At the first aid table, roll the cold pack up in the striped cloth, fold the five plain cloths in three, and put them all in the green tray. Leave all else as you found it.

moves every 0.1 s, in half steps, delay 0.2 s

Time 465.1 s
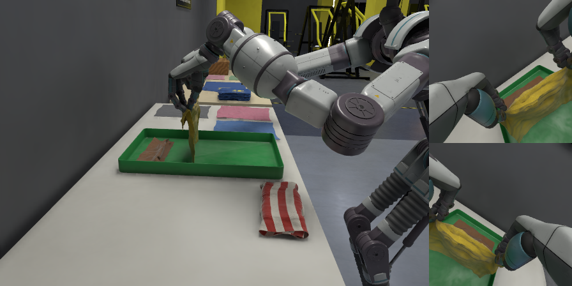C518 R484558588500600500400500505000t521547654i529561654m506561652e566558672 L480564537500600500599500487000t521453653i531436655m506439654e583555460

R485512501 L485508501
R481514502 L479510501
R479520501 L475512502
R477522501 L473514502
R475524500 L473516502
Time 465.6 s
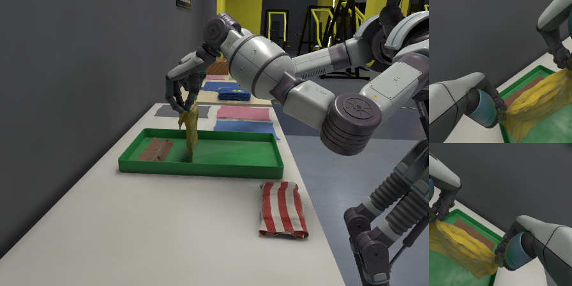C518 R481560588500600500400500505000t521547654i529561654m506561652e566558671 L477566537500600500599500487000t521453653i531436655m506439654e581555463

R475522502500502500500 L473518502
R475522502 L475518502
R475524502 L475518502
R475524500 L475520502
R475524500 L475522502
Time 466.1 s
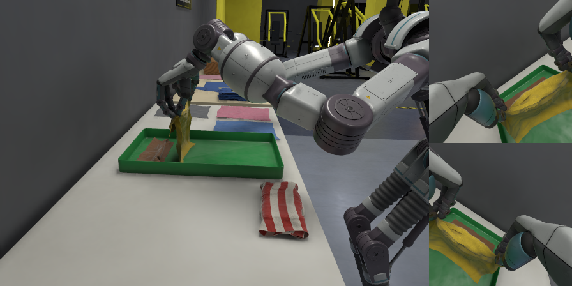C518 R474567589500600500400500506000t521547654i529561654m506561652e566560669 L469571538500600500599500487000t521453653i531436655m506439654e579557466

R477524501 L477522501
R477526503e500500500 L477522501
R479522501 L479520501
R481518502 L483518502
R487514501 L487514501
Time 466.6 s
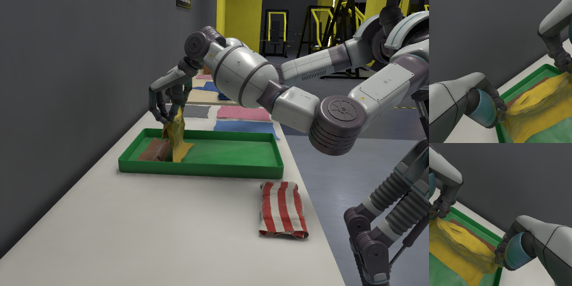C518 R468573589500600500400500506000t521547654i529561654m506561652e566560668 L463576538500600500599500487000t521453653i531436655m506439654e577558470

R491510502 L492510500
R496504499
L500502500
hold
R500500500
